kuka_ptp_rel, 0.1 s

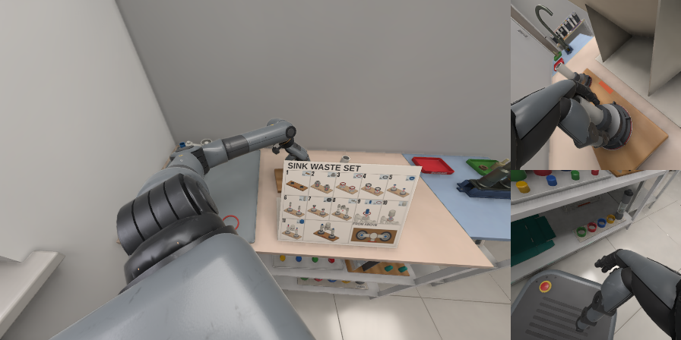R joints -14 13 -33 52 -148 16 -162, 190 -65 478, -37 37 -85, 90 -9 -43, 96, tips 17 -13 122, 29 106 123, 6 107 125, -18 107 121. L joints 15 61 -13 91 85 -63 -39, 569 401 906, -1 1 -100, -71 71 1, 56, tips 17 -10 123, 27 -83 125, 6 -83 124, -13 -40 65. Torso joints 708. Base. Head 54 46. Camera 97 65 1464, 41 56 -72, 81 -59 0

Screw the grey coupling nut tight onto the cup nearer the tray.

R: PTP_REL {A1 0.05, A2 0.00, A3 -0.03, A4 -0.05, A5 0.06, A6 0.00, A7 -0.01}
L: PTP_REL {A1 -1.66, A2 0.00, A3 0.00, A4 2.21, A5 -5.07, A6 2.03, A7 8.27}
L: GRIP(56.2)
